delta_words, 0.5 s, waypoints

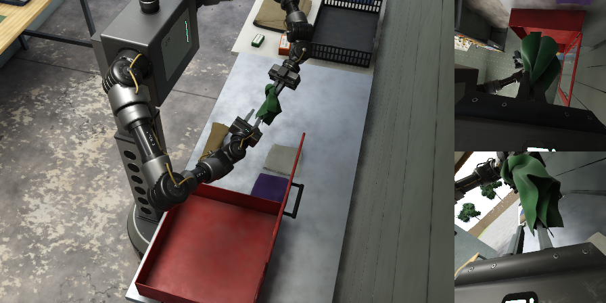R 74 1263 1219, 42 6 90, 81 42 -41, 26. L 128 1211 1257, -56 38 -74, 80 0 -61, 5. Base. Camera 1545, -2 77 64, 100 3 0

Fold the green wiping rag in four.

R away 1 close 13 L tipaway 0 close 1 B500500500
